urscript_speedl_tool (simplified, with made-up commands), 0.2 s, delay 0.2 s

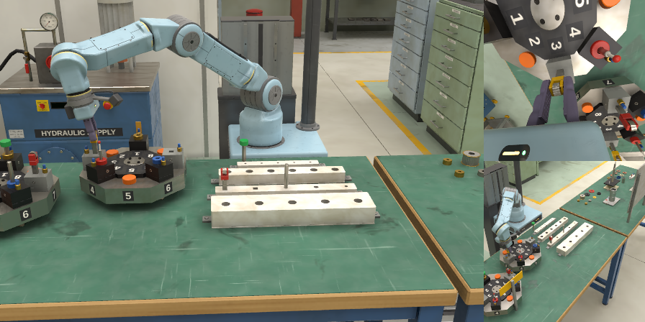R -387 497 1303, 19 98 0, 6 -1 -100, 19. Base. Camera 655, 0 40 92, 100 0 0

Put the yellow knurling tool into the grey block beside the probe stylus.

speedl(in_tool([-0.004, 0.000, 0.019, 0.00, 0.00, 0.00]), a=5)
rq_move(224)
set_base([0.000, 0.000, 0.00])
